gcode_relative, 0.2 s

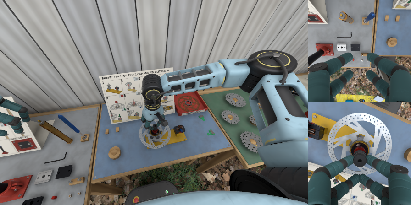R 388 -65 929, 0 0 -100, -36 93 0, 16, tips 19 -15 131, 19 17 131, -19 5 127, -19 -6 127. L 370 352 1098, 0 0 -100, 0 -100 0, 24, tips 19 20 131, 19 -20 131, -19 -20 131, -19 20 131. Base. Camera 130 -15 1381, 64 -14 -76, -21 -98 0

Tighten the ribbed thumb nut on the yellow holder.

T1 G91 G1 X-0.3 Y-0.7 Z0.0 A0.0 B0.0 C-2.8 S0.0
T1 M100 (ring) 0.0 1.0 -0.1
T2 G91 G1 X0.0 Y-0.4 Z0.1 A0.0 B0.0 C0.0 S23.8
